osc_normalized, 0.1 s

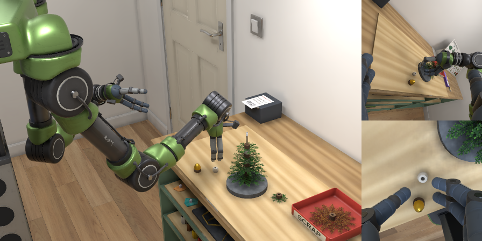R 600 19 85, 0 0 -100, -34 -94 1, 29, tips 0 -24 145, 12 22 147, -12 22 147. L 448 289 222, 81 -54 -22, -19 -60 77, 126, tips 0 75 145, 12 -74 147, -12 -74 147. Base. Camera -57 -1266 1005, 34 81 -48, 91 -41 -6

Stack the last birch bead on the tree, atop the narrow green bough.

[0.001, 0.000, -0.029, 0.000, 0.000, 0.000, 0.54, 0.000, 0.000, 0.000, 0.000, 0.000, 0.000, 0.000, 0.000, 0.000, 0.000, 0.000, 0.000, 0.000, 0.000, 0.000, -1.00, 0.000, 0.000, 0.000, 0.000, 0.000, 0.000, 0.000, 0.000, 0.000, 0.000, 0.000, 0.000]
